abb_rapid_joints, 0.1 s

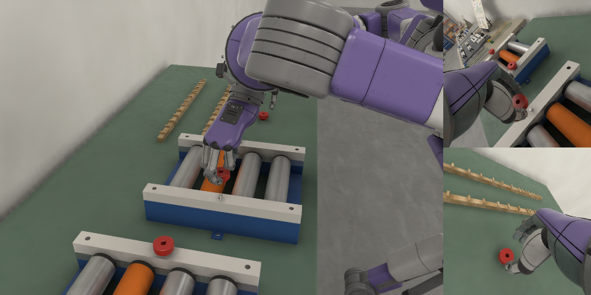R joints 139 91 -123 123 -136 68 -99, 447 -424 862, 0 0 -100, 80 -59 0, 46, tips 15 16 125, 24 77 126, 6 78 126, -10 40 66. L joints 144 21 -114 111 89 -102 153, 476 108 943, 0 0 -100, -35 -94 0, 27, tips 16 -26 125, 23 -67 125, 6 -68 125, -10 -44 56. Torso joints 366. Base. Camera 357 684 1345, 17 -84 -51, -98 -21 1
T_ROB_R: MoveAbsJ [139.1,90.5,-122.6,123.1,-135.8,68.3,-98.7], vmax, fine, tool0;
T_ROB_R: g_MoveTo 46.3;
T_ROB_R: Set_thumb [15.1,16.0,124.5];
T_ROB_R: Set_index [23.5,77.1,125.7];
T_ROB_R: Set_middle [6.1,77.5,125.5];
T_ROB_R: Set_ring [-9.8,40.4,66.2];
T_ROB_L: MoveAbsJ [143.8,21.2,-114.1,110.5,88.6,-101.8,152.8], vmax, fine, tool0;
T_ROB_L: g_MoveTo 26.7;
T_ROB_L: Set_thumb [15.7,-25.7,124.5];
T_ROB_L: Set_index [23.5,-66.9,125.5];
T_ROB_L: Set_middle [6.5,-67.9,124.7];
T_ROB_L: Set_ring [-10.0,-43.5,55.8];
Set_torso [366.2];
Set_base [0.0,0.0,0.0];

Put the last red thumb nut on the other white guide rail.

T_ROB_R: MoveAbsJ [137.8,90.0,-123.2,122.6,-137.1,67.1,-97.3], vmax, fine, tool0;
T_ROB_R: g_MoveTo 46.2;
T_ROB_R: Set_thumb [15.3,15.9,124.8];
T_ROB_R: Set_index [23.5,77.0,125.5];
T_ROB_R: Set_middle [6.1,77.2,125.2];
T_ROB_R: Set_ring [-9.8,40.2,66.0];
T_ROB_L: MoveAbsJ [143.8,21.2,-114.1,110.5,88.6,-101.8,152.7], vmax, fine, tool0;
T_ROB_L: g_MoveTo 11.9;
T_ROB_L: Set_thumb [16.8,-38.7,121.5];
T_ROB_L: Set_index [21.9,-57.1,122.8];
T_ROB_L: Set_middle [6.5,-64.4,123.5];
T_ROB_L: Set_ring [-10.0,-43.6,55.8];
